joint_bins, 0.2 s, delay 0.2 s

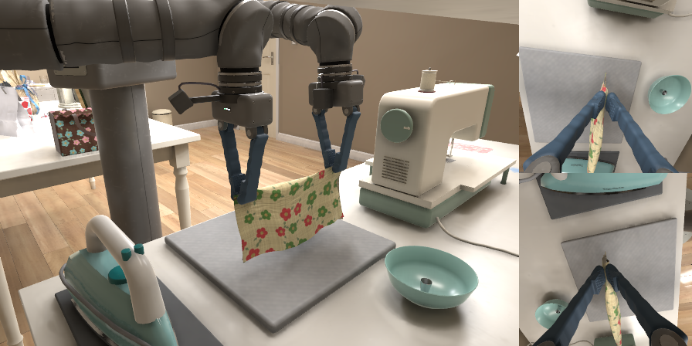R joints 69 54 -72 98 115 -113 19, 535 -320 165, 0 0 -100, -87 50 0, 2. L joints 87 -17 -104 30 -108 91 -100, 648 -125 166, 8 -5 -100, 86 -50 9, 2. Camera 754 -794 386, -35 87 -34, 93 37 -1

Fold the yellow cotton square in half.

122 129 128 133 121 134 129 9 125 132 126 136 127 127 133 5
